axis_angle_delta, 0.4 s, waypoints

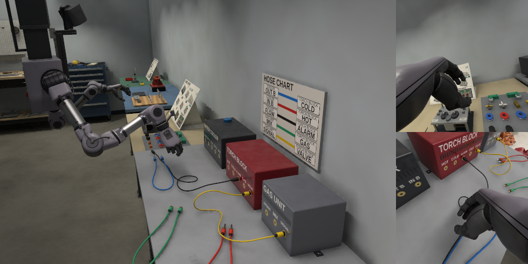R 518 -499 124, 30 37 -88, 14 -93 -34, 22, tips 15 28 124, 22 66 126, 5 65 125, -11 40 66, -27 38 59. L 492 260 259, 58 -35 -73, -81 -12 -58, 41, tips 15 -19 124, 23 -75 125, 5 -74 125, -13 -75 122, -34 -75 109. Base. Camera -72 -1889 726, 43 84 -32, 88 -46 -3

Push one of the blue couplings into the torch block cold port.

right position: -0.5 4.6 -0.3; rotation: -0.32 -0.11 0.94 25.9; gripper: 2.2; thumb: 0.0 0.1 0.0; index: 0.0 0.1 0.0; middle: 0.0 0.0 0.0; ring: 0.0 0.0 -0.1; little: 0.0 0.0 -0.1
left position: 0.0 0.0 0.0; gripper: 4.1; thumb: 0.1 0.0 0.0; index: 0.0 0.1 0.0; middle: 0.0 0.0 0.0; ring: 0.0 0.0 0.0; little: 0.0 0.0 0.0
base: 0.0 0.0 0.0
